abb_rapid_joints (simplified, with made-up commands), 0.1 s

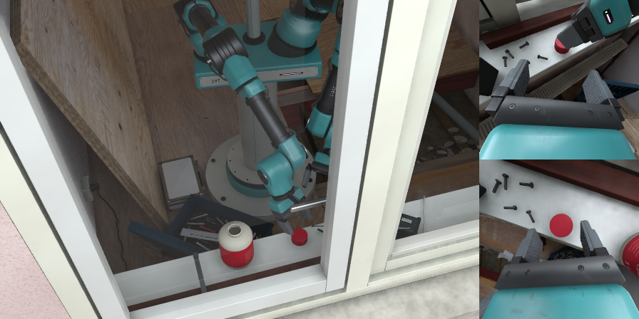R joints -18 71 65 -19 22 -8, 840 48 74, 41 32 -85, 61 -79 0, 67. L joints -2 54 111 -21 -41 -15, 736 137 94, 79 -44 -43, -50 -87 -1, 94. Camera 1845 -116 1549, -65 1 -76, 8 100 -6
T_ROB_R: MoveAbsJ [-18.0,71.1,64.7,-18.7,22.0,-8.3], v10, fine, tool0;
T_ROB_R: g_MoveTo 67.0;
T_ROB_L: MoveAbsJ [-2.0,53.6,110.5,-21.4,-41.1,-14.8], v10, fine, tool0;
T_ROB_L: g_MoveTo 94.0;

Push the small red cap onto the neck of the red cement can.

T_ROB_R: MoveAbsJ [-17.5,74.8,60.3,-17.8,22.5,-9.7], v200, fine, tool0;
